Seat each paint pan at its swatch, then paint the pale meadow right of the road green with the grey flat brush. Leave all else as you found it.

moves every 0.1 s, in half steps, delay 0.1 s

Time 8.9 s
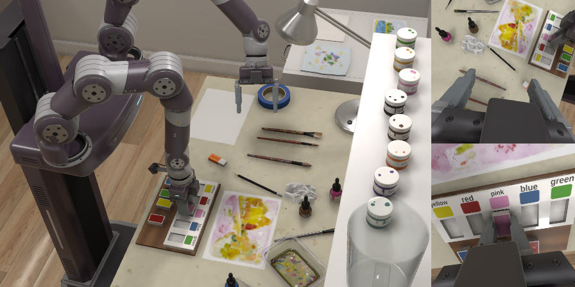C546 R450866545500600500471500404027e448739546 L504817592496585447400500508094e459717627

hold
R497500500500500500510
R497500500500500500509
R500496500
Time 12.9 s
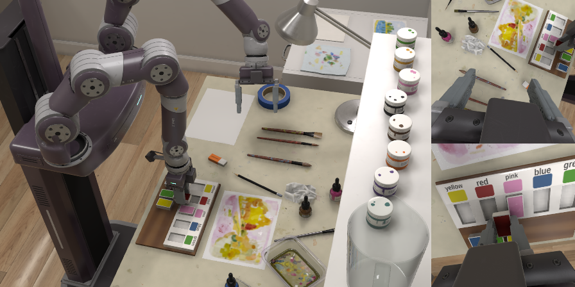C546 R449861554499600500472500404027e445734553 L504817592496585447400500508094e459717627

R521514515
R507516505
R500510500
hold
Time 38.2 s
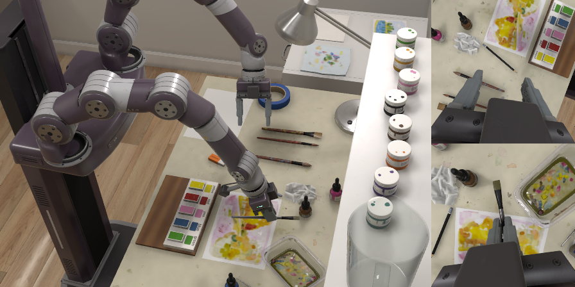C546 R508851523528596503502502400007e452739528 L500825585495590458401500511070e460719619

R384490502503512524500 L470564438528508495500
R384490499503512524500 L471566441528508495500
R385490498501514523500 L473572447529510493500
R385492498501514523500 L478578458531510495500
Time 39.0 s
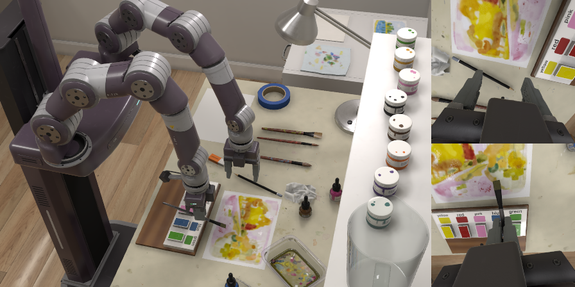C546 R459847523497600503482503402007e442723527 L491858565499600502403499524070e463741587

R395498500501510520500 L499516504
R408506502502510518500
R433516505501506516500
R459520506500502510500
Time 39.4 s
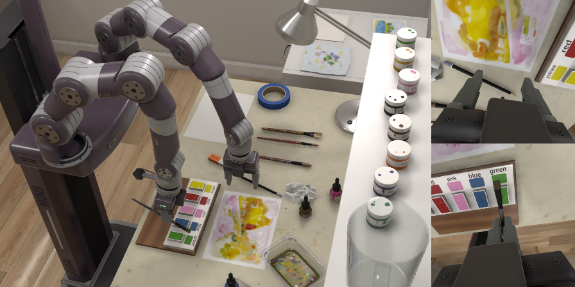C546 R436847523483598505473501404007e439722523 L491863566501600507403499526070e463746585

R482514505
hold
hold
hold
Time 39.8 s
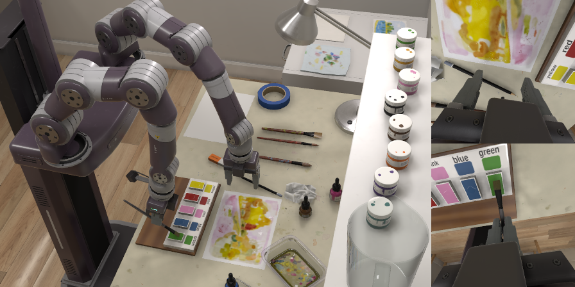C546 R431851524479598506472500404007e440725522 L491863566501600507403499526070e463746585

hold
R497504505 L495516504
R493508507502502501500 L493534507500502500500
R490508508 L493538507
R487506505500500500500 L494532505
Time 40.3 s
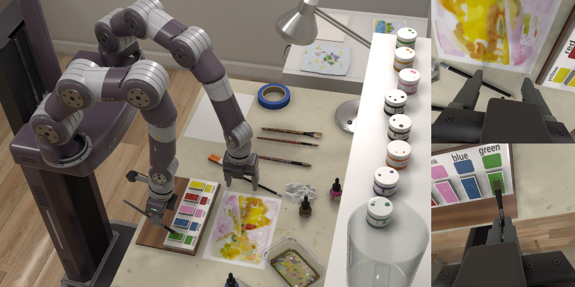C546 R431852525479597506472500404007e441726522 L490867566501600507404499526070e463749584

R484504506 L498524503
R484498506 L499516502
R493486503500500503500 L499508502
R512478501
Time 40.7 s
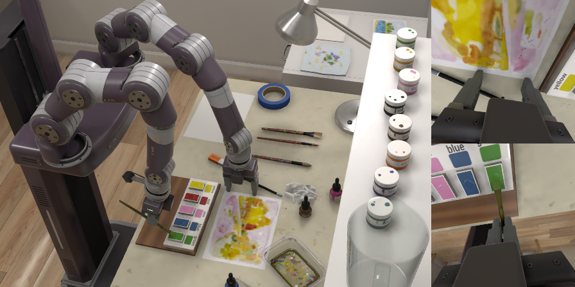C546 R428853526479597507472500404007e441727523 L490873567501600507404499527069e464754584

R540482501500500503500
R565492504500500503500
R581502506
R592506508
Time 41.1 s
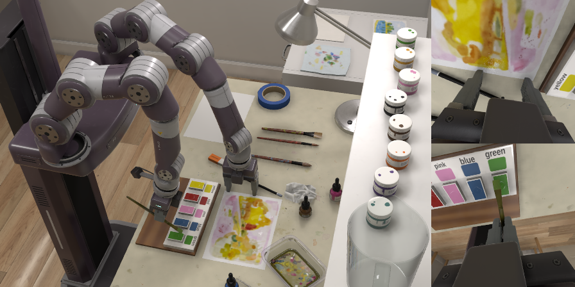C546 R436849526476597507472500404007e442725525 L490873567501600507404499527069e464754584

R596508509
R593508506
R581514506
R567522503
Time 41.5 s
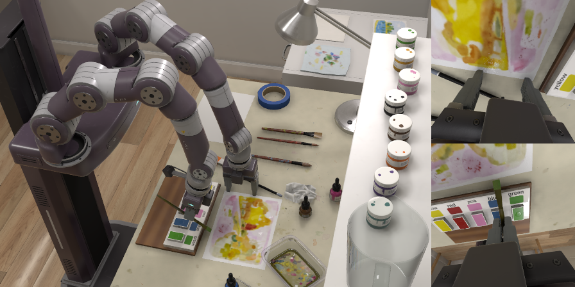C546 R456851527476597507472500404007e447730528 L490873567501600506404499527070e464754584

R544526499
R524522497
R508514499
hold
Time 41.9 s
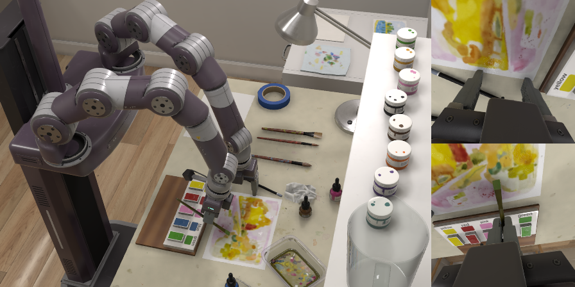C546 R467856527476597507472500404007e451738528 L490873567501600506404499527070e464754584

hold
hold
R501504498
R502510497
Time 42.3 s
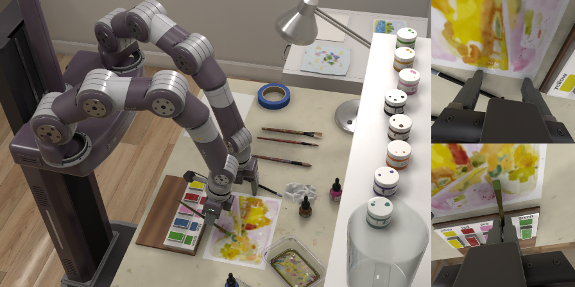C546 R467857527476597507472500404007e451739528 L490873567501600506404499527070e464754584

R500512497
R496510499
R495504494
R493502485
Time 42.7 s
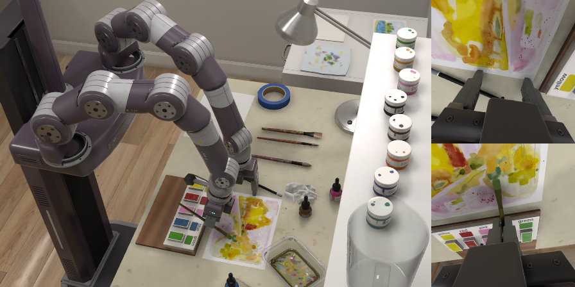C546 R467860526476597507472500404007e452741528 L490873567501600506404499527070e464754584

R494500484
R493500485
R489500495
R484500501
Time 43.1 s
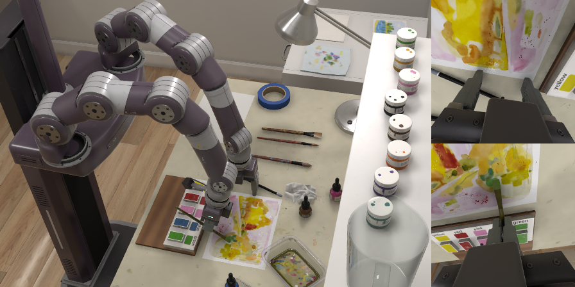C546 R466860523476597507472500404007e452741525 L490873567501600506404499527069e464754584

R482498502
R484498499
R487500491
R490500486
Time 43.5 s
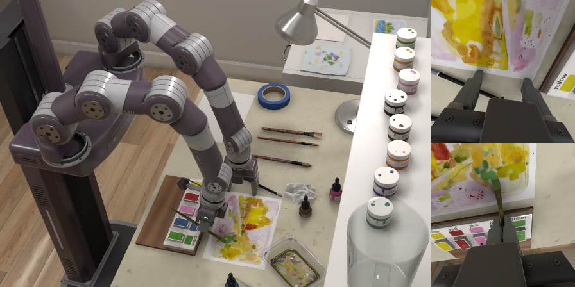C546 R463860523477597507472500404007e451740525 L490873567501600506404499527070e464754584

R491500484
R491500484
R489500485
R485500487
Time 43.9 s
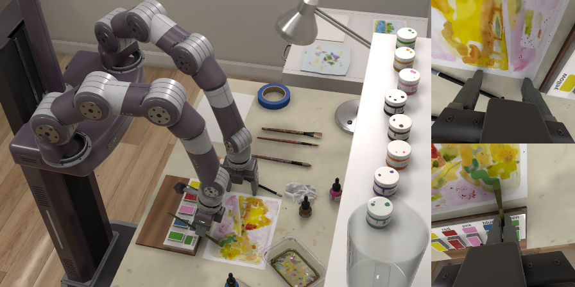C546 R461860519477597507472500404007e450740522 L490873567501600506404499527070e464754584

R486500485
R489500480
R493500478
R494500481
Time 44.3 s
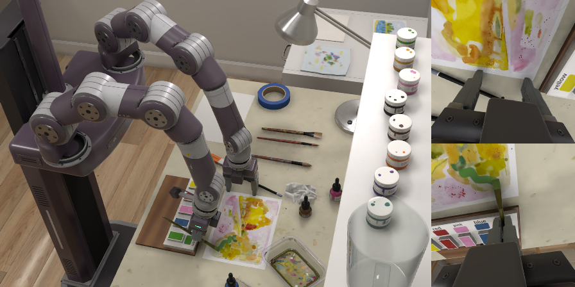C546 R458860516477597507472500404007e449740519 L490873567501600506404499527070e464754584

R497496493
R503490507
R512490525
R520494541
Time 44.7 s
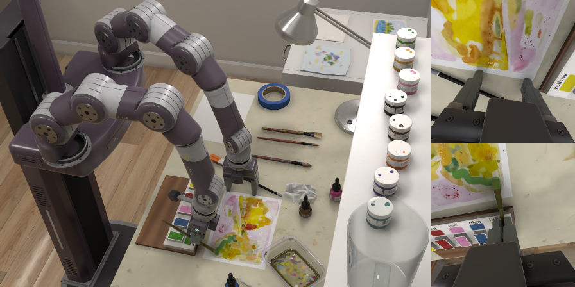C546 R457860514476597507472500404007e448739518 L490873567501600507404499527070e464754584

R527500548
R526504550
R514508532
R504508512
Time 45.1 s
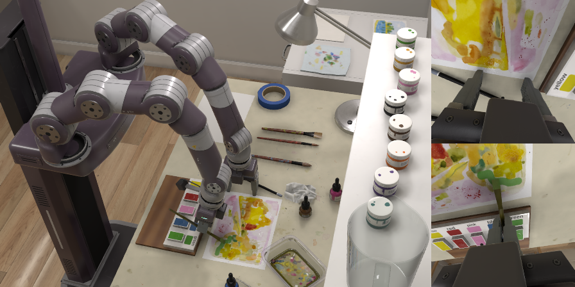C546 R463860523476597507472500404007e451740526 L490873567501600506404499527069e464754584

R492504501
R483500500
R481500496
R482500490
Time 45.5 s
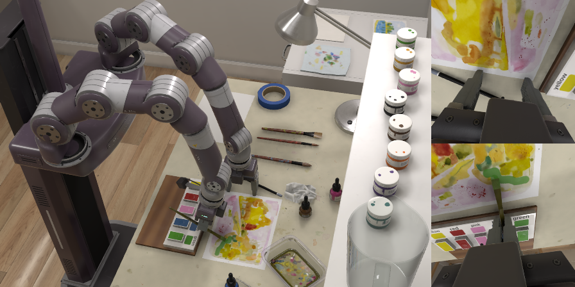C546 R462861525476597507472500404007e451740526 L490873567501600506404499527070e464754584

R481500485
R483500483
R487500481
R488500479
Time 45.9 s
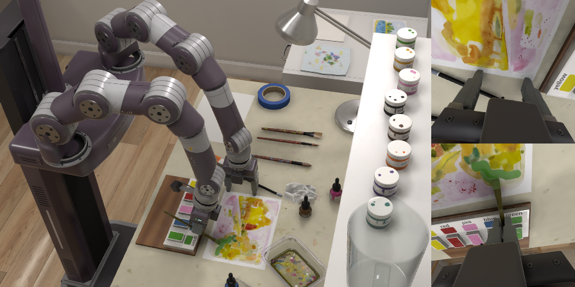C546 R458861522477597507472500404007e450740524 L490873567501600506404499527070e464754584

R488500479
R488500479
R490500479
R492500480
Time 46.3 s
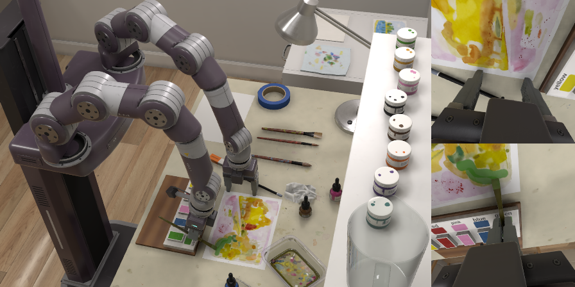C546 R455861517476597507472500404007e449740520 L490873567501600506404499527070e464754584

R494500481
R494500484
R500496490
R508492496
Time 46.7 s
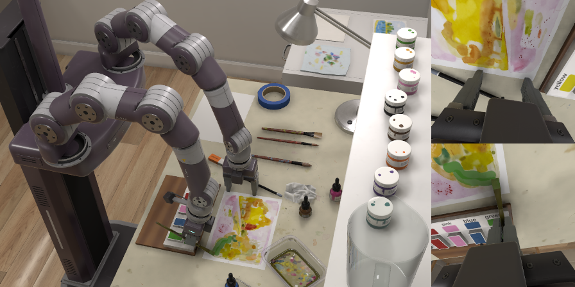C546 R454862513476597507472500404007e448740516 L490873567501600506404499527070e464754584

R522494500
R532500500
R523504499
R504506501
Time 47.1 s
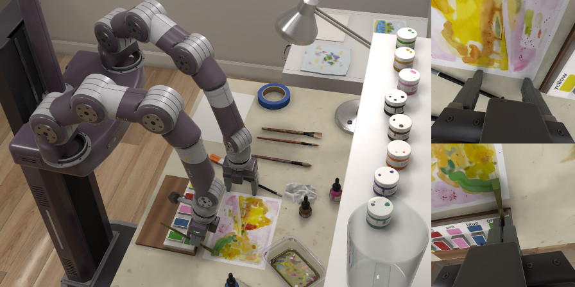C546 R458861512476597507472500404007e448740517 L490873567501600506404499527070e464754584

R491504503
R482502505
R481500503
R481498503
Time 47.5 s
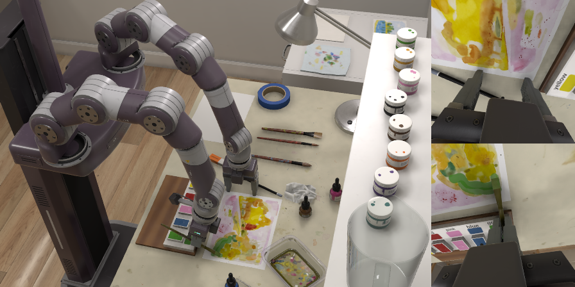C546 R457862512477597507472500404007e448741517 L490873567501600506404499527070e464754584

hold
hold
R499488502
R500472503
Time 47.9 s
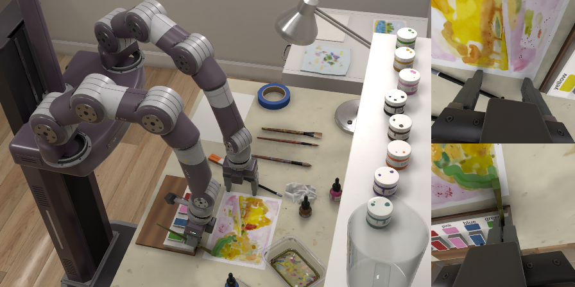C546 R455862513476597507472500404007e448740516 L490873567501600506404499527070e464754584

R501450508
R501436513
R502444511
R501462508
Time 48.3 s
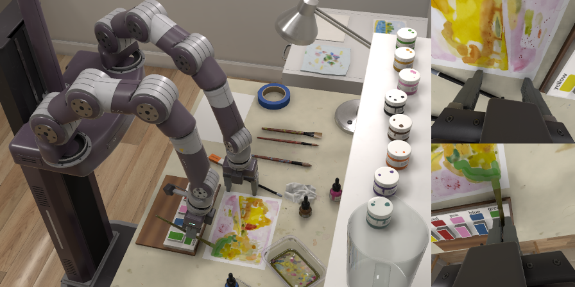C546 R455852514477597507472500404007e445732519 L490873567501600506404499527070e464754584

R501480506
hold
hold
hold
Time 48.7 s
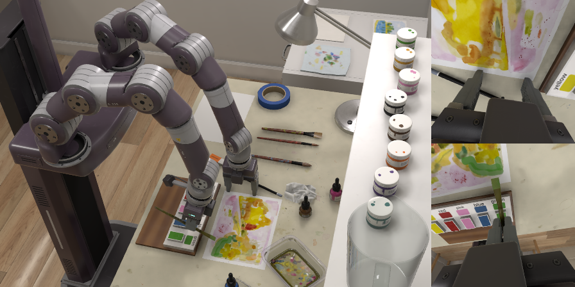C546 R455847515476597507472500404007e444727520 L490873567501600506404499527070e464754584

R515498503499498494500 L498490503
R536498508500494490500 L498468503
R563496515499490484500 L499438502
R584494520499488477500 L496416502
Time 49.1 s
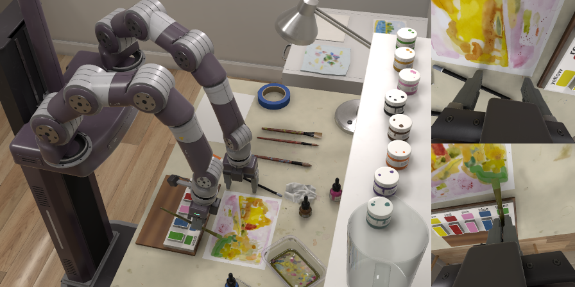C546 R461847516481598506475501403007e444727521 L490868567501600507404499527070e464751584

R600492521498486474500 L495406507
R606494523499484473500 L495408514
R610498521499484470500 L493410534
R608500517499486470500 L489418551
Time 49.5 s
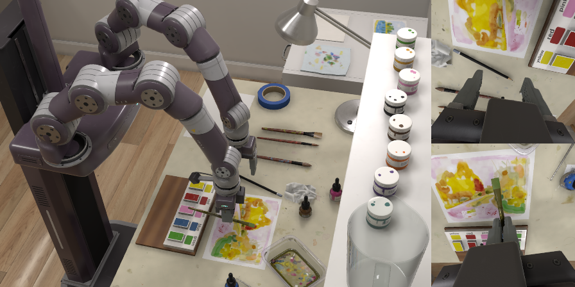C546 R484846520499600504486503401007e447729526 L489848569501600507404500527070e460734588

R607504514499486470500 L490438546
R608508509499484470500 L492460533
R607512504498484472500 L495480518
R608516502498484472500 L498492506
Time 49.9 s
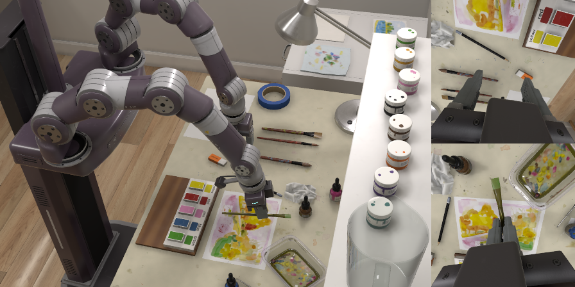C546 R507848522519598503498504400007e451737528 L488836578501600506404499527070e456721596

R607518501499484470500
R607520501499486470500
R595528500499488473500e519586497
R578540501499488477500e515594496 Le504502498
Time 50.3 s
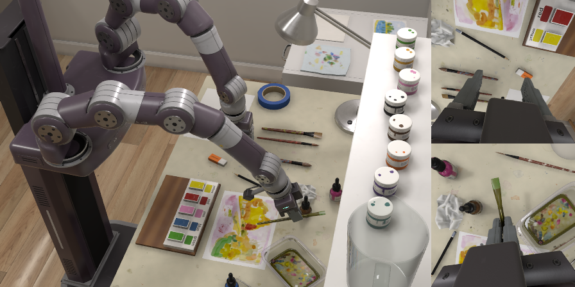C546 R531852522537593505510502401007e456752528 L488836578501600507404499527070e456720596

R544554499499492484500
R517564500
R503552500
R497540500
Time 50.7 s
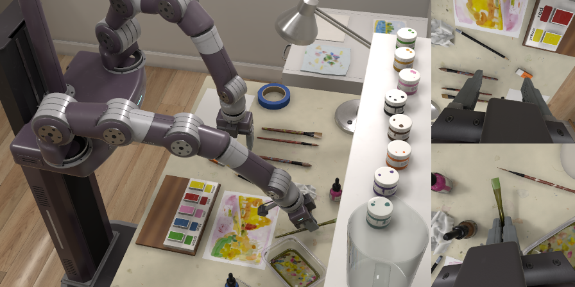C546 R540865522544589507515500401007e458771528 L488836578501600507404499527070e456720596

R497530500
R497522500
R497512500
R497502500500500500519
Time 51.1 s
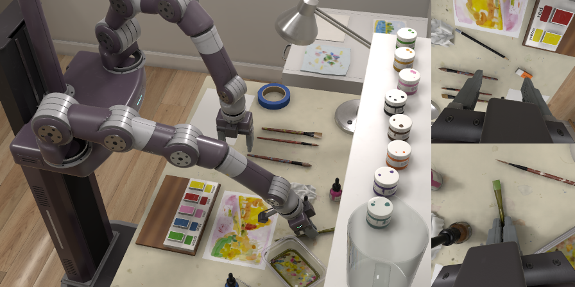C546 R540870522545589507515500401007e456781528 L488836578501600507404499527070e456720596

R497502500500500500500
hold
hold
R496498502
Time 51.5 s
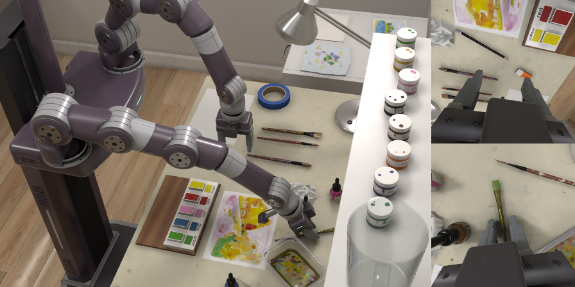C546 R540870521545589507515500401026e456782528 L488836578501600507404499527070e456720596

R496488502
R496472502
R496448502
R494430501
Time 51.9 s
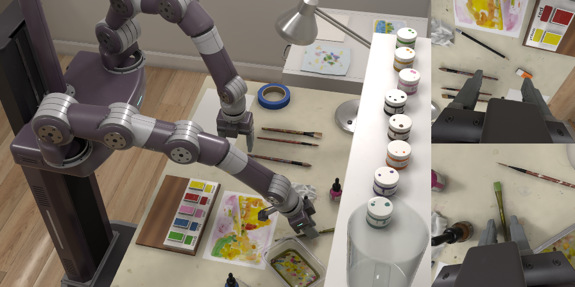C546 R540867522545589507515500401026e457778528 L488836578501600507404499527070e456720596

R483418500
R473414501
R469416503
R469422503
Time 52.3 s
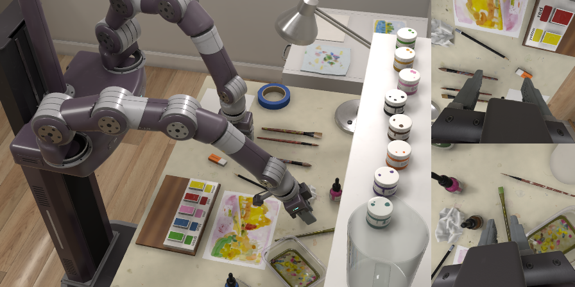C546 R536850522545589507515500401026e457757528 L488836578501600507404499527070e456720596

R476440500
R483464500
R490482500
hold
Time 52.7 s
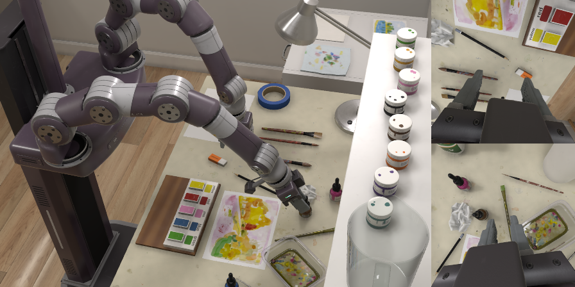C546 R532839522545589507515500401026e454742528 L488836578501600507404499527070e456720596

hold
hold
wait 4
R497496500
hold
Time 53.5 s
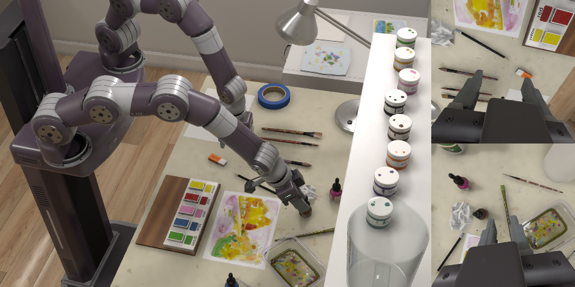C546 R532838522545589507515500401026e454742528 L488836578501600507404499527070e456720596

hold
hold
hold
hold
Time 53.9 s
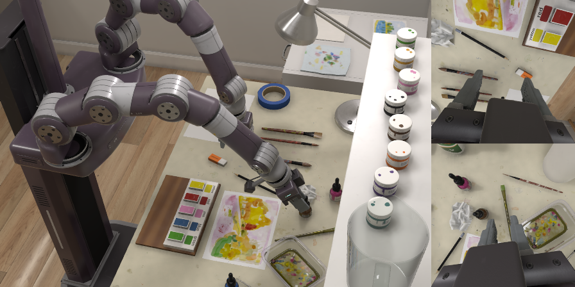C546 R532838522545589507515500401026e454741528 L488836578501600507404499527070e456720596

hold
hold
hold
hold
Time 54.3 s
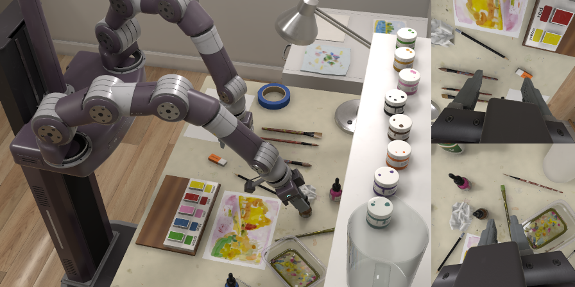C546 R532838522545589507515500401026e454741528 L488836578501600507404499527070e456720596

done
